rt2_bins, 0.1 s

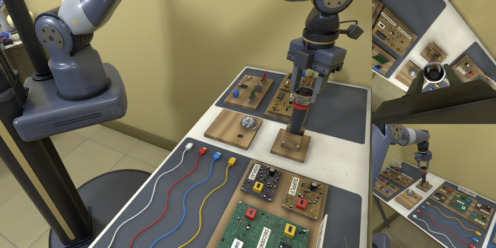R 579 -349 181, 0 0 -100, 15 -99 0, 52. Base. Camera 131 -755 515, 25 75 -61, 93 -35 -6

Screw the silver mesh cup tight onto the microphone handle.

0 128 128 128 128 128 128 112 128 128 128
